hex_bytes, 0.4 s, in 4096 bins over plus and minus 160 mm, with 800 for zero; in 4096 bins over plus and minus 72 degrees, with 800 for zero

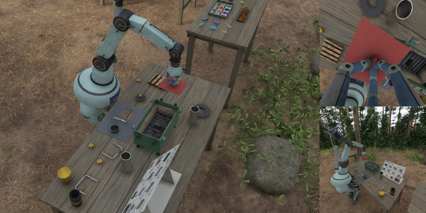R 148 1311 1495, 0 100 0, -48 1 -88, 2, tips 0 -13 146, 4 5 145, -6 5 144. Base. Camera 1575, 3 71 70, 100 -5 0

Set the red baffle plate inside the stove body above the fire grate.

85CC5B6338027FE7DDC4D800800800800800800800800800800800800
